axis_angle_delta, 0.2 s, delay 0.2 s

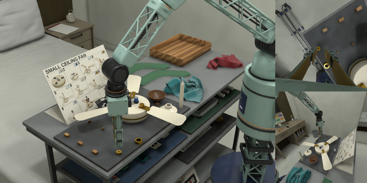R 775 453 888, 0 -2 -100, 23 -97 2, 39. Base. Camera 627 1719 1885, 4 -86 -51, -100 -5 0

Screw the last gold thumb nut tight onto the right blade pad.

position: 0.0 1.6 -1.8; rotation: 0.09 -0.04 1.00 8.1
base: 0.0 0.0 0.0
